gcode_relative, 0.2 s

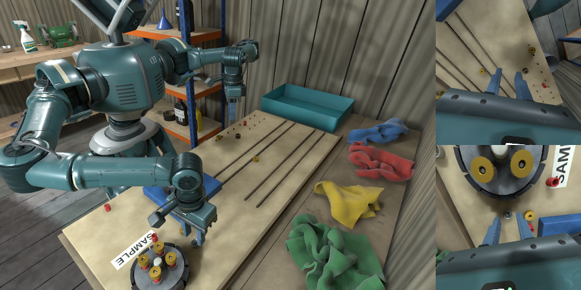R 538 -187 51, -1 0 -100, -99 -11 0, 34. L 342 215 165, 0 -1 -100, -71 71 -1, 28. Base. Camera 822 -421 567, -54 63 -56, 76 65 -1

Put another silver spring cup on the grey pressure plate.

T1 G91 G1 X1.2 Y-1.0 Z-15.3
